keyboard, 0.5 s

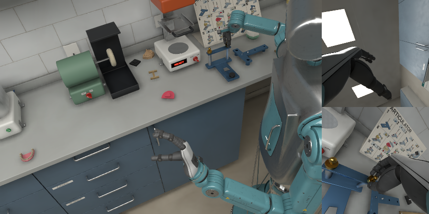R 246 876 1309, 0 100 0, -5 0 100, 20, tips 15 30 124, 24 64 125, 6 65 125. L -107 662 494, -96 -22 19, -24 97 -6, 96, tips 15 12 123, 21 -106 124, 4 -106 125. Base. Camera 1899, -10 71 70, 99 14 0

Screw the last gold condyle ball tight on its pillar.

R> r1 q45 z8 thumb 0 -5 0 index 0 5 0 middle 0 3 0
